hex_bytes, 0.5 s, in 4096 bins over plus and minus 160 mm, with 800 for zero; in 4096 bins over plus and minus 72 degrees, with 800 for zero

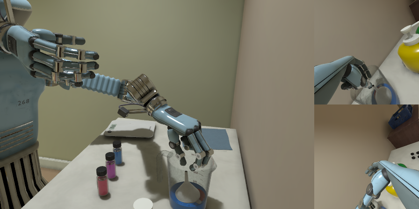R -148 49 484, 89 10 44, 42 20 -89, 108, tips 16 23 126, 25 155 127, 7 155 127, -11 156 122, -28 156 103. L 83 339 531, 9 99 -9, -77 13 62, 17, tips 17 -73 126, 26 -105 128, 7 -106 128, -9 -62 70, -20 -60 62. Camera 1224, 0 32 95, 100 0 0

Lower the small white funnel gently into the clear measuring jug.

8008008008008008000008008008008008008008008008008008008008008008008007B55D8800800800D978008008008008008008008008007F47F580F800800800
